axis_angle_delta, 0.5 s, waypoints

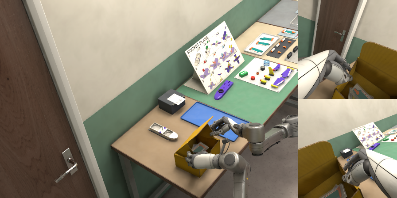R 691 -145 936, 77 33 -55, 46 -88 11, 7, tips 16 38 135, 26 65 137, 6 57 136, -11 54 131. L 717 25 937, 61 -57 -55, -73 -67 -12, 6, tips 17 -41 135, 26 -68 138, 7 -60 136, -11 -58 131. Base. Camera 180 1066 2218, 45 -65 -62, -87 -47 -15

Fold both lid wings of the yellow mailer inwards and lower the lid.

right position: -0.3 0.1 -1.1; rotation: -0.30 -0.28 0.91 1.1; gripper: 0.0; thumb: 0.0 0.8 -0.2; index: -0.2 -1.0 -0.3; middle: 0.0 -0.1 0.0; ring: 0.0 0.0 0.0
left position: -0.2 0.0 -1.1; rotation: 0.09 -0.63 -0.77 0.9; gripper: 0.0; thumb: 0.2 -0.6 -0.1; index: -0.2 1.0 -0.2; middle: 0.0 0.1 0.0; ring: 0.0 0.1 0.0
base: 0.0 0.0 0.0
